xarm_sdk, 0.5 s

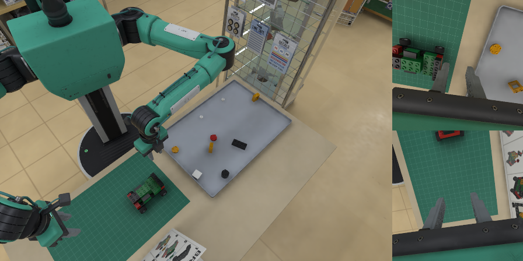R 643 -262 214, -3 26 -97, 99 14 1, 46. L 539 63 144, 1 -1 -100, -21 98 -1, 30. Base. Camera 977 -63 963, -45 32 -84, 56 83 1
right.set_servo_cartesian([643.3, -261.7, 213.7, 179.4, -14.9, 98.5])
right.set_gripper_position(354)
left.set_servo_cartesian([538.6, 62.8, 144.2, -179.6, 0.5, -168.0])
left.set_gripper_position(233)
base.move(0.0, 0.0, 0.0)

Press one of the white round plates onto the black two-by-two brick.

right.set_servo_cartesian([643.1, -261.8, 213.5, 179.4, -14.9, 98.5])
left.set_servo_cartesian([480.7, 205.5, 136.1, -179.7, 0.1, -162.3])
